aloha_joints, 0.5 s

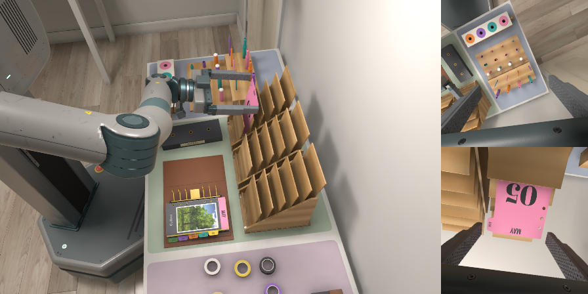R joints 79 2 -120 103 -8 -86 116, 671 143 200, 94 29 -20, -29 96 0, 121. L joints 116 68 -95 111 -74 104 -135, 503 420 420, 0 0 -100, 0 100 0, 128. Torso joints 777. Camera 745 -536 909, -14 55 -82, 98 18 -5
[2.021, 1.181, -1.664, 1.937, -1.295, 1.810, -2.362, 1.00, 1.379, 0.033, -2.096, 1.789, -0.146, -1.499, 2.028, 0.95, 0.777]

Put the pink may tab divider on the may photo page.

[2.021, 1.182, -1.664, 1.936, -1.295, 1.809, -2.362, 1.00, 1.374, 0.032, -2.097, 1.762, -0.150, -1.472, 2.029, 0.95, 0.777]
